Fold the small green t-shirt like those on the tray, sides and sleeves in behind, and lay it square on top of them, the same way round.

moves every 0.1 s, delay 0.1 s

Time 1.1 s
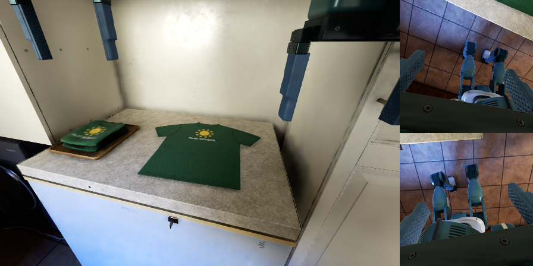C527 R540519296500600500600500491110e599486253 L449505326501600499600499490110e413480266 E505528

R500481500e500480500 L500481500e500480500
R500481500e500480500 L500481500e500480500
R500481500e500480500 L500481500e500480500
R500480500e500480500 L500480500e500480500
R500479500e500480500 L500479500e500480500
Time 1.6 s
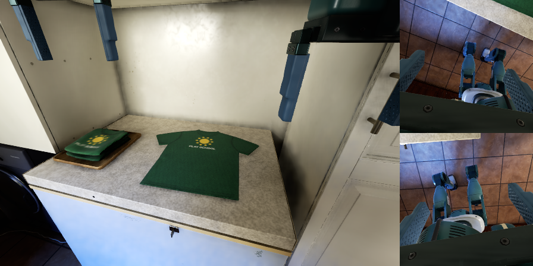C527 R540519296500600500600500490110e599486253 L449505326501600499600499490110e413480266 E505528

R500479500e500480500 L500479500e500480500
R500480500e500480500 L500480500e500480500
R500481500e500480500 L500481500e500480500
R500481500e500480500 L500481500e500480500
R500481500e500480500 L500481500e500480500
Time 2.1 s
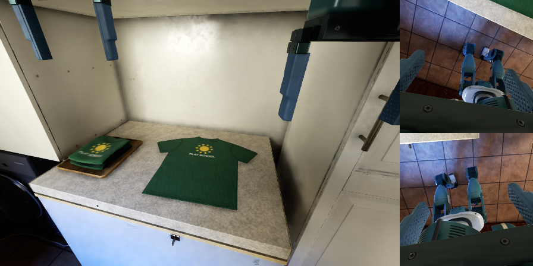C527 R540519296500600500600500491110e599486253 L449505326501600499600499490110e413480266 E505528

R500481500e501480500 L500481500e500480500
R500481500e501480500 L500480500e499480500
R500482500e501480500 L500482500e498480500
R500487500e502482500 L500487500e497482499
R500493500e501489500 L500493500e498489499
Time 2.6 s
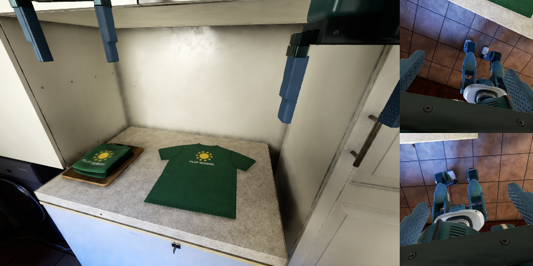C527 R540520296500600500600500490110e599486253 L449506326501600500600499490110e413480266 E505528

hold
hold
hold
L500499500
hold
E499506
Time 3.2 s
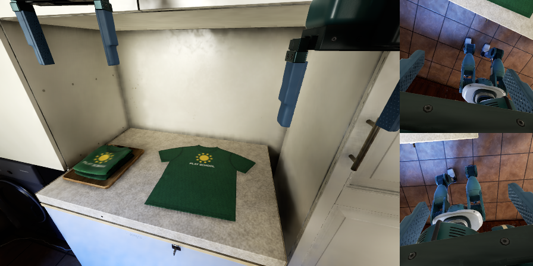C527 R540521296500600500600500490110e599485253 L449507326501600500600499490110e412479266 E505528

E494527
E488556
E482579
E481584
E485566
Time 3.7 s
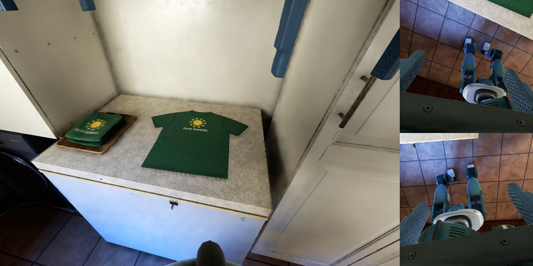C541 R537515301500600500600500496110e598479260 L444502325501600500600499496110e410474263 E502542

hold
hold
hold
hold
hold
hold
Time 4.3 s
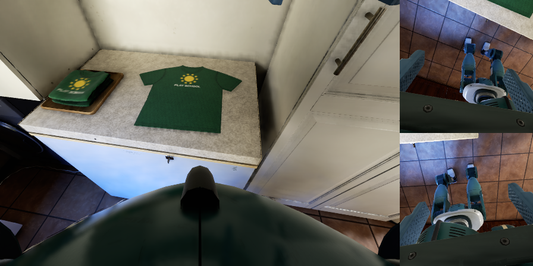C552 R534512305500600500600500500110e596476267 L440498325501600500600499500110e409470262 E500552

hold
R504505500500500500460 L501507499500500500460e494504502
R509512500500500500460 L503516498500500500460e487509504
R516521501500500500460 L506528497500500500460e479516508
R522529502500500500460 L508537495500500500460e474522511
R525533502 L509542494500500500468e475524513
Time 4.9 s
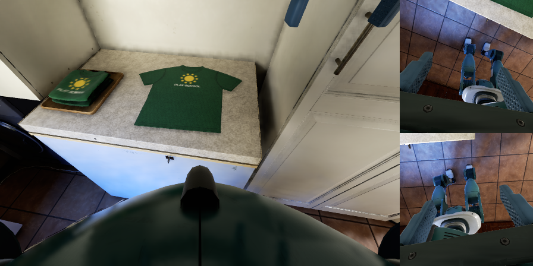C552 R539518305500600500600500500084e601479266 L442507324500600500600500500085e403474264 E500552

R526534501 L509543494e481520509
R526534501 L509543494e484518508
R526534502 L509543494e486519510
R526534502 L509543494500500500500e490516508
R525534502 L509543494e493512506
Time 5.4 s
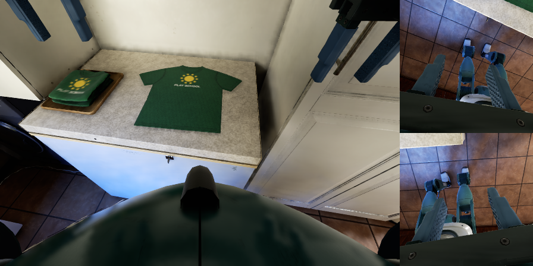C552 R553538306500600500600500500058e614491264 L447531321500600500600500500058e393485269 E500552

R525533501 L509543494e495509506
R526533501e520533495 L508543494e497509507
R525533502 L508542494e499509509
R524531502 L508540494500500500500e500508510
R518523501 L506530496e501506508
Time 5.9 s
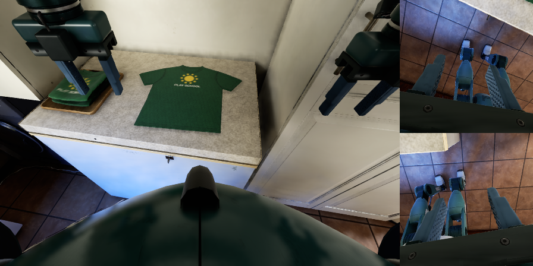C552 R567556307500600500600500500058e625507260 L451555317500600500600500500058e390491273 E500552

R511515500 L504519497
R505507500 L502509499
hold
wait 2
B501501499
B502505498
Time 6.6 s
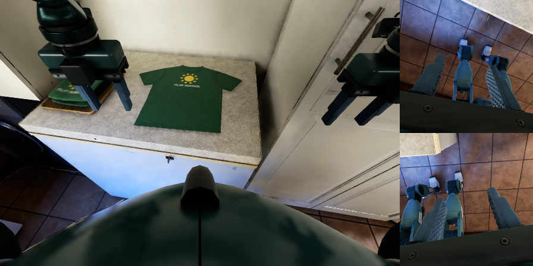C552 R572562307500600500600500500058e628513257 L453562316500600500600500500058e391493276 E500552

B504510495
B507516492
B510521490
B511525488
B513528486
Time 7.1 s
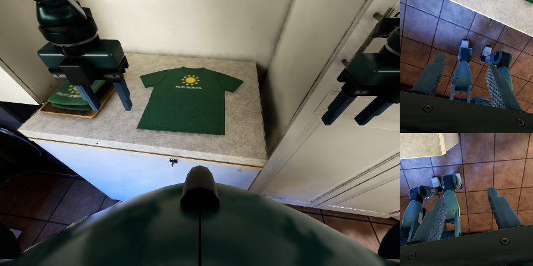C552 R572562307500600500600500500058e629513257 L453562316500600500600500500058e392493275 E500552

R500500500 B514531484
B515533483
B516535483
B517536483
B517535483
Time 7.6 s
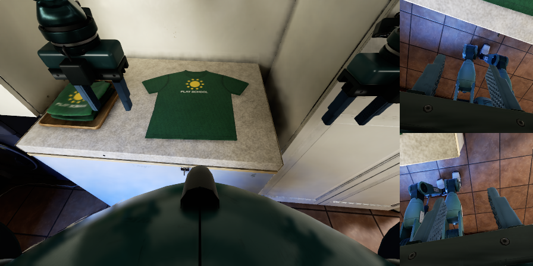C552 R572562307500600500600500500058e630513257 L453562316500600500600500500058e392493275 E500552

B516534483
B515532484
L500500499 B513530485
B512526487
B510523489
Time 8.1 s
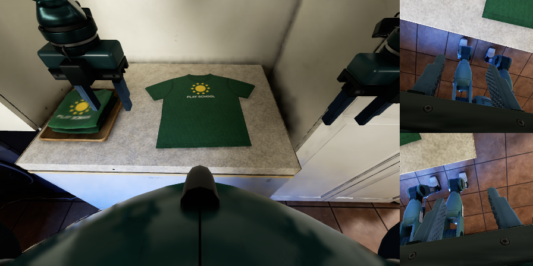C552 R572562307500600500600500500058e630513257 L453562316500600500600500500058e392493275 E500552

B508518491
B506513493
B504508496
hold
hold
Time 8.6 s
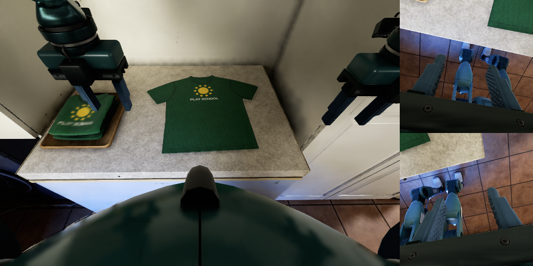C552 R572562307500600500600500500058e628513257 L453562316500600500600500500058e391493276 E500552

hold
hold
hold
L505502502
L512504503
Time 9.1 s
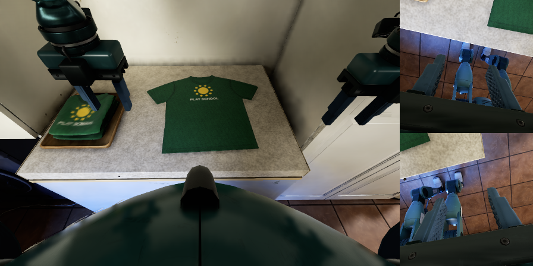C552 R572562307500600500600500500058e628513257 L453562316500600500600500500058e391493276 E500552

L523507506
L532511509500499500500
L539515510e536494527
L542518511e540496527
L542520511501499500500
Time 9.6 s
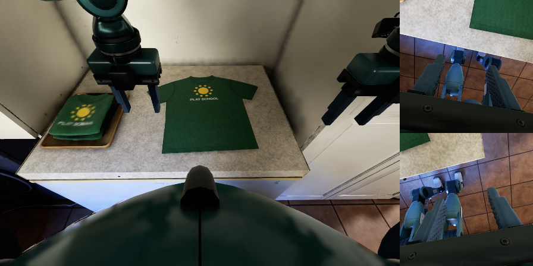C552 R572562307500600500600500500058e628513257 L469568320500600500600500501058e403491286 E500552

L542521510
L541521510
L540522510e540510520
L539524509501499500500e540512517
L539525509e539515516
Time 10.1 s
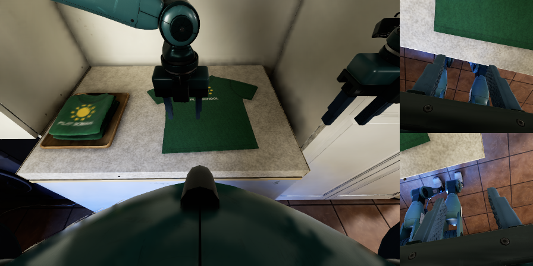C552 R572562307500600500600500500058e628513257 L492580325500600500600500502058e426494300 E500552

L538525509500499499500e538517514
L537526508500499499500
L536528507
L535528507501499500500
L534530506
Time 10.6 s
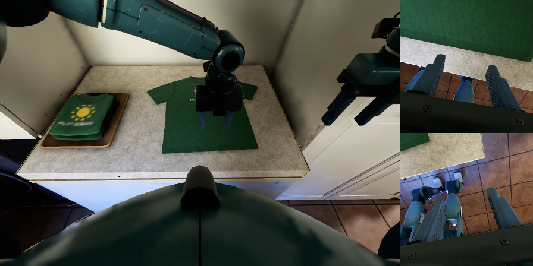C552 R572562307500600500600500500058e628513257 L513595329500600499600500504058e447505307 E500552

L533532506
L530531505501500499500e525537504
L525528504501499499500e517540504
L517521503e512531502
L510513502e507518500
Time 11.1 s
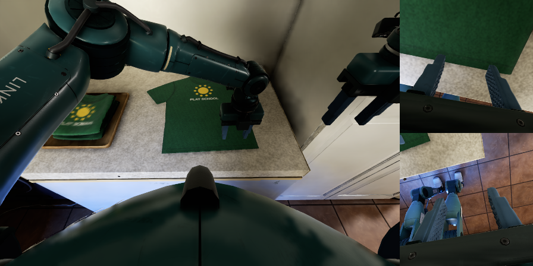C552 R572562307500600500600500500058e628513257 L529611332500600500600500506058e463524310 E500552

L504506501
hold
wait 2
L500501500
L500503500
L500505500
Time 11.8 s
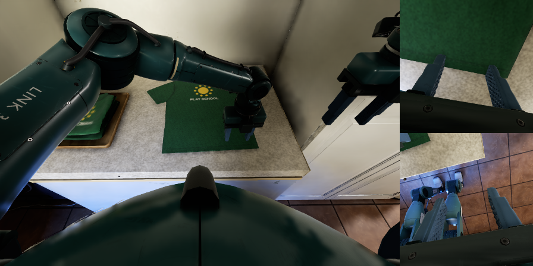C552 R572562307500600500600500500058e628513257 L531613332500600500600500506058e465528310 E500552

L500505500
L500505499
L500505499
L500505500e498508501
L500505500e499512502
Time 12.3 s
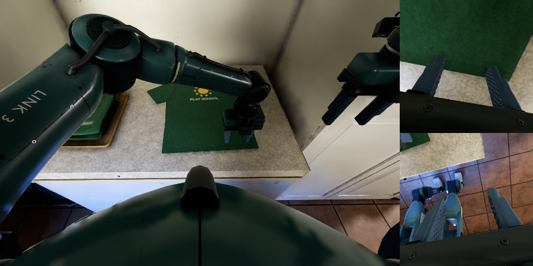C552 R572562307500600500600500500058e628513257 L531616332500600500600500506058e466530310 E500552

L500505500e498509501
L500506500
L500505500
L501505500
L501505500
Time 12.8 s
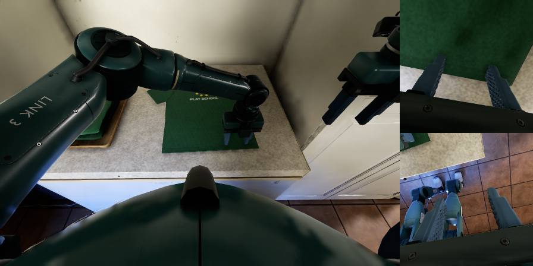C552 R572561307500600500600500500058e628513257 L531618332500600500600500506058e465534310 E500552

L500505500
L500505500
L500505500
L500500500
hold
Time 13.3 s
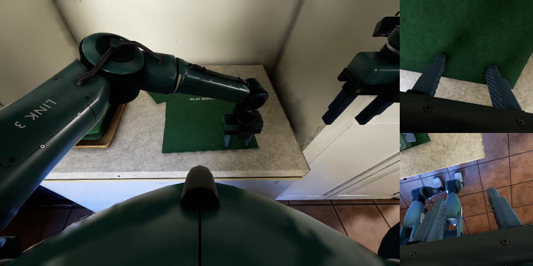C552 R572561307500600500600500500058e628513257 L531620332500600500600500506058e465536310 E500552

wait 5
L500501500
L500502500
hold
L500503500
hold
hold
hold
L500503500500500501490
L500503500500500501490
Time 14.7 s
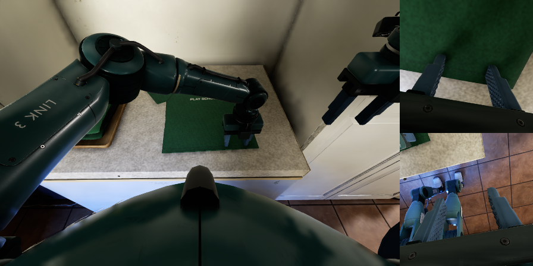C552 R572561307500600500600500500058e628513257 L531620332501600500600499506058e465536310 E500552

L499503500500500500490
L499503500500500500490
L499503500500500501490
L499503499499500501490
hold
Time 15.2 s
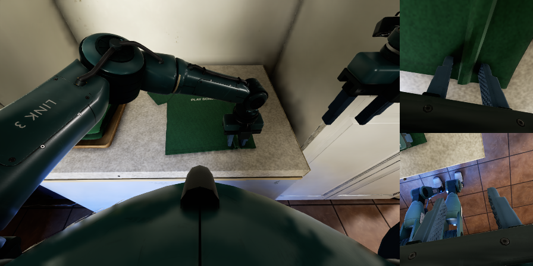C552 R572561307500600500600500500058e628513257 L531620332501600501600499506036e466536310 E500552

L499503500
hold
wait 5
L499503500500500500490
L499503500500500500490
L499503500500500501490
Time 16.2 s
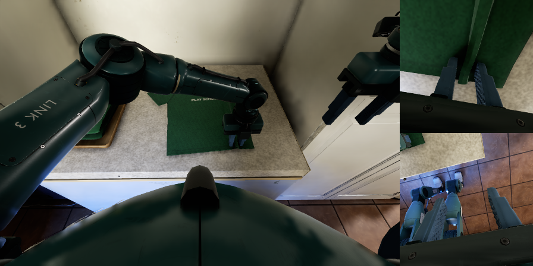C552 R572561307500600500600500500058e628513257 L531620332501600500600499506021e465536310 E500552

L500503500500500501491
L500503500500500500491
L499503500500500500495
hold
hold
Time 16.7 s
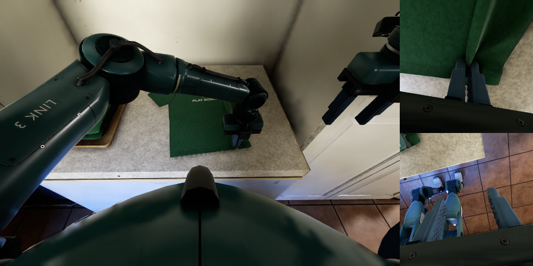C552 R572561307500600500600500500058e628513257 L531620332500600500600500506004e465536310 E500552

hold
hold
hold
L500503500500500500490
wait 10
R500501503 L500502499
R499502505501500500500 L499501497
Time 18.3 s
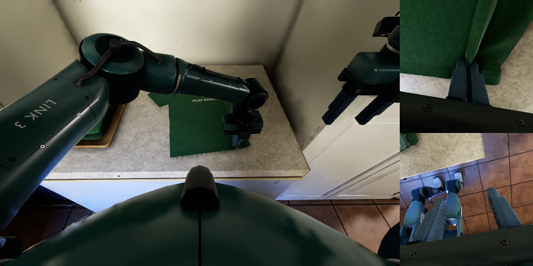C552 R572561308500600500600500500058e628513257 L531620332500600500600500506004e465536310 E500552

R498503509502501500500 L498499495500501500500
R498504513503501500500 L498497493
R497505518504501500500 L497495492499501501500
R496507521505502500500 L495494490499502501500
R496508523505502500500 L494495489500503500500
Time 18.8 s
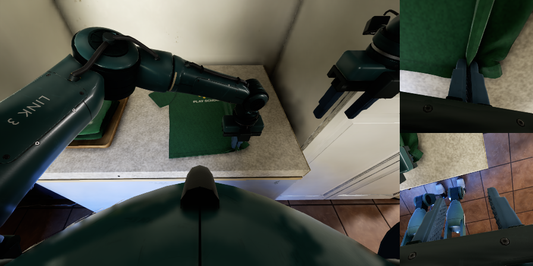C552 R570564315500600505600500498058e627511260 L530619328500600500600500504004e464534311 E500552

R495508523505502500500e495500513 L493497489500503500500
R493508523506503500500e495501514 L491499489499503500500
R492508523506503500500 L490500488499503500500
R491508522505502500500 L489499488500504500500
R490509521505502499500 L488499488500504501500
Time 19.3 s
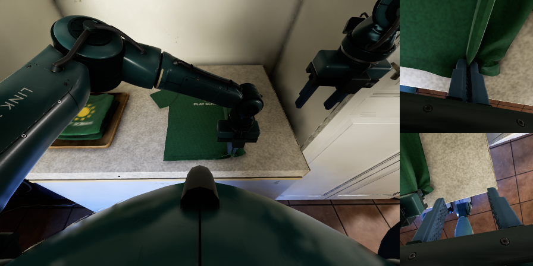C552 R567569327501599515600500494058e623511268 L525618322500600500600500498004e459531312 E500552

R488509521506503499500 L487500488500503501500
R488509521506503500500 L487501488499503500500
R488508520505502500500 L487500489499504500500
R488508520505502500500 L487500490500504500500e492491500
R488509520505503500500e487496515 L487500491500503500500e491492500
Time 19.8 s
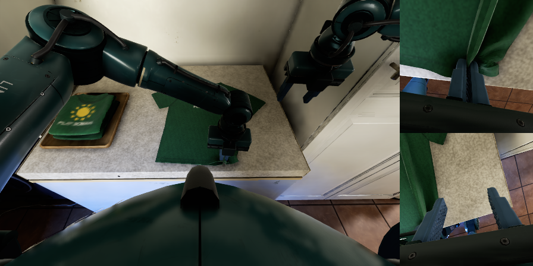C552 R560573339503597524599500489058e617509277 L518617316500600499600500491004e452528313 E500552

R489509519504503500500 L487500491500503501500
R488509519504502499500 L486500491500503501500
R487509519504502499500 L486500491500503500500
R486509518504502500500 L486500491499503500500
R486509518504502500500 L486500492499503500500
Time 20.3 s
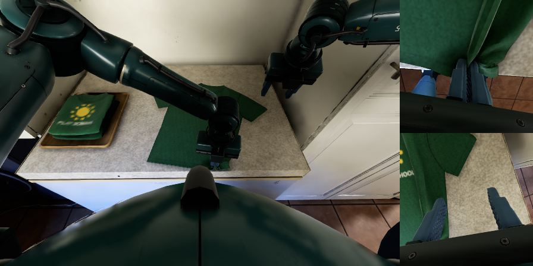C552 R553578350505595531599500484058e609508286 L511617311500600500599500485004e447524313 E500552

R486509518504502499500 L486500492500503500500
R486509517504502499500 L485500492500502500500
R485509517504502500500 L485500493500502500500
R486509516504502500500 L486500493500503500500
R488507513503502499500 L488500494
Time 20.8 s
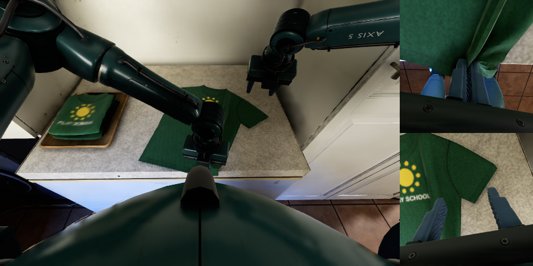C552 R546583359508592538598500480058e600509295 L503617306500600500598500481004e440522313 E500552

R490506510503502499500 L490500496500502501500
R493504507 L493500497
R497502504 L496500498500501500500e499496499
R499501502
hold
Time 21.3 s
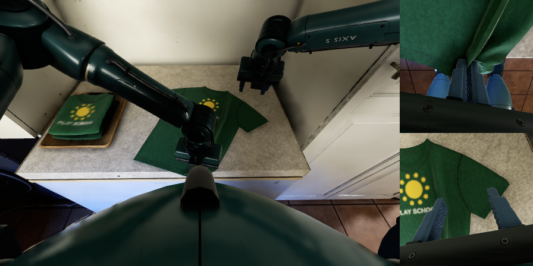C552 R542585363510591541598500478058e595511299 L499617305500600500598500478004e436521312 E500552

hold
hold
R499502505501501500500e495499503
R497505512501502500500e490500506
R495511520500503500500
R494515525499505500500
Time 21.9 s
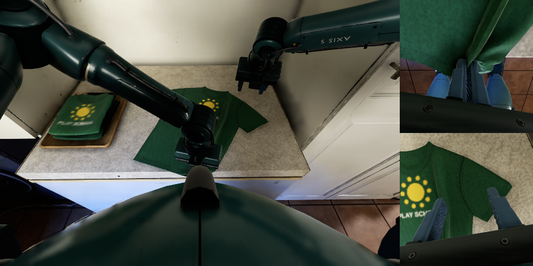C552 R541587366510590542597500477058e592511301 L499617304500600500598500478004e436521312 E500552

R494518527500505500500
R494519526500505500500
R495520524500505500500
R496521523501505500500
R496522522501504500500
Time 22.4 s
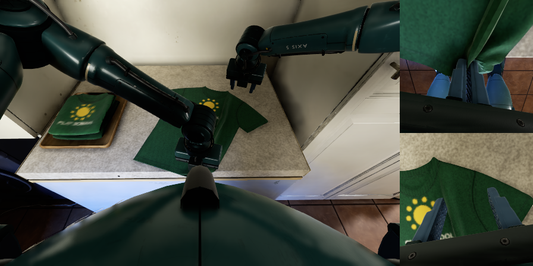C552 R538596380514591539595500467058e580520309 L499617304500600500598500478004e437521312 E500552

R496523521500503500500
R496525519500503500500
R496526517500503500500
R498521513501502500500
R499514508501502500500
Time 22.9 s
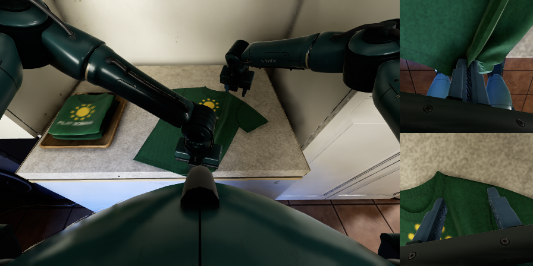C552 R535609391516591538592500461058e568533313 L499617304500600500598500478004e437521312 E500552

R500507504
hold
hold
hold
R500500500
R500502500
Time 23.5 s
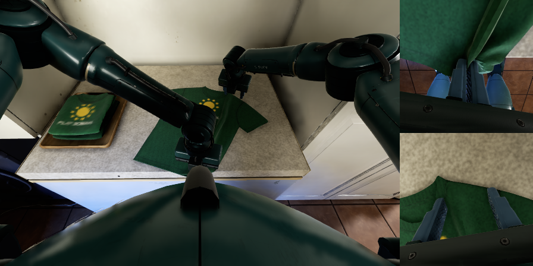C552 R535613393517591539591500460058e565537313 L499617304500600500598500478004e437521312 E500552

R500505500
R500506500
R500506500
R500505500
R500505500
